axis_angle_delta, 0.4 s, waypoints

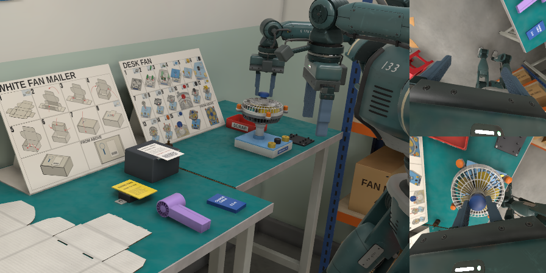R 304 -523 193, 0 1 -100, -99 15 0, 34. L 329 256 345, 0 0 -100, 0 -100 0, 110. Base. Camera 621 1357 679, -7 -94 -33, -100 4 8

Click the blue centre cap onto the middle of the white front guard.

right position: 0.0 0.0 -0.8; rotation: -0.98 0.20 -0.01 0.5; gripper: 0.0
left position: 0.0 0.0 0.0
base: 0.0 0.0 0.0
